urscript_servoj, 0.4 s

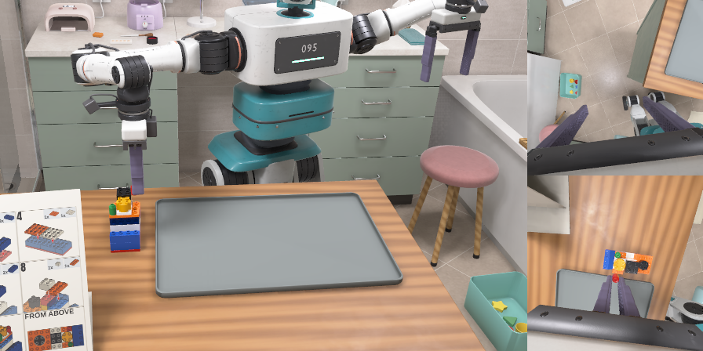R joints 95 93 -79 98 -88 105 115, 341 -549 143, 0 0 -100, -94 34 0, 14. L joints 138 58 -104 107 -58 109 -129, 364 288 297, 0 0 -100, 0 -100 0, 128. Torso joints 343. Base. Camera 1511 -936 838, -75 45 -48, 49 87 5
servoj([1.6568, 1.6318, -1.3847, 1.7055, -1.5369, 1.8388, 2.0000]) # right
rq_move(226) # right
servoj([2.4100, 1.0187, -1.8117, 1.8629, -1.0078, 1.8995, -2.2549]) # left
rq_move(0) # left
set_torso([0.343])
set_base([0.000, 0.000, 0.0000])

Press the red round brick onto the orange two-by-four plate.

servoj([1.6495, 1.6367, -1.3903, 1.7134, -1.5401, 1.8252, 1.9991]) # right
rq_move(254) # right
